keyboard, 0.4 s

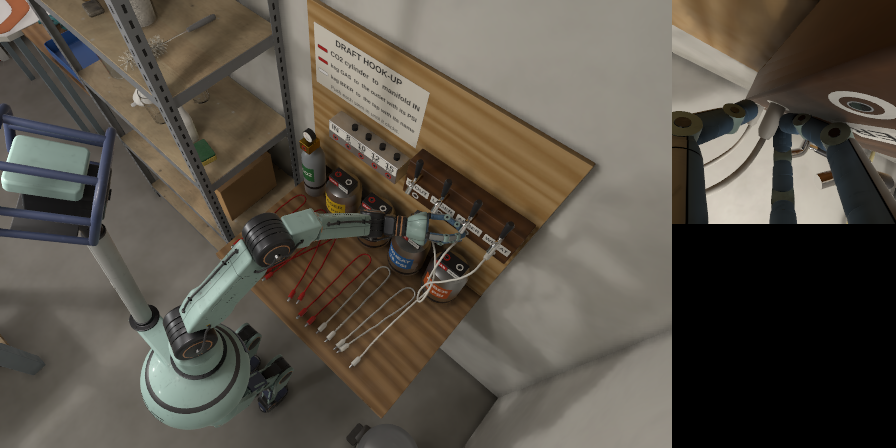R 350 1052 566, 98 -9 -17, -8 -100 5, 16, tips 0 -35 145, 4 1 145, -8 3 147. Base. Camera 1444, 0 87 49, 100 0 0

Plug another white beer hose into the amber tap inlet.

> z9 thumb 0 11 1 index 9 8 2
